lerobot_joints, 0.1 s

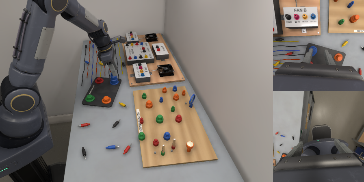R joints -61 23 -9 87 -9 87 55, 303 54 324, 0 0 -100, 0 -100 0, 110. L joints 93 11 -31 105 40 47 -83, -93 593 104, 10 21 -97, 91 -42 0, 40. Torso joints 533. Base. Camera 710 338 671, -70 32 -64, 44 90 -3
{"right_j1.pos": -61.4, "right_j2.pos": 22.7, "right_j3.pos": -8.8, "right_j4.pos": 87.2, "right_j5.pos": -8.6, "right_j6.pos": 86.6, "right_j7.pos": 54.5, "right_grip.pos": 100, "left_j1.pos": 93.5, "left_j2.pos": 11.3, "left_j3.pos": -31.4, "left_j4.pos": 105.5, "left_j5.pos": 40.1, "left_j6.pos": 46.6, "left_j7.pos": -82.9, "left_grip.pos": 37, "t1.pos": 533.0, "forward.pos": 0.0, "left.pos": 0.0, "turn_left.pos": 0.0}

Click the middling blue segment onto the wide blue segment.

{"right_j1.pos": -61.4, "right_j2.pos": 22.7, "right_j3.pos": -8.8, "right_j4.pos": 87.1, "right_j5.pos": -8.6, "right_j6.pos": 86.6, "right_j7.pos": 54.5, "right_grip.pos": 100, "left_j1.pos": 84.4, "left_j2.pos": 7.1, "left_j3.pos": -30.2, "left_j4.pos": 107.6, "left_j5.pos": 31.6, "left_j6.pos": 43.0, "left_j7.pos": -68.7, "left_grip.pos": 37, "t1.pos": 533.0, "forward.pos": -0.1, "left.pos": 0.0, "turn_left.pos": 0.0}
